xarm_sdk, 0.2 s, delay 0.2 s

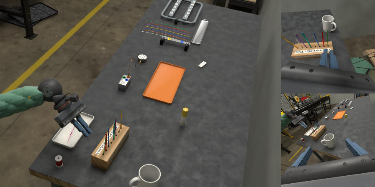R 624 -7 211, 8 92 -38, 99 -11 -5, 110. L 446 376 146, 53 -58 -62, -81 -56 -16, 7. Camera 318 -435 1068, 28 70 -66, 95 -30 8
right.set_servo_cartesian([624.3, -7.3, 210.9, -171.7, -67.7, 76.3])
right.set_gripper_position(850)
left.set_servo_cartesian([446.3, 376.3, 145.6, -165.4, -50.2, -66.6])
left.set_gripper_position(52)

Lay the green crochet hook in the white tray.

right.set_servo_cartesian([624.2, -7.3, 211.0, -171.9, -67.7, 76.5])
left.set_servo_cartesian([462.7, 352.7, 163.3, -181.1, -63.9, -41.8])
left.set_gripper_position(65)
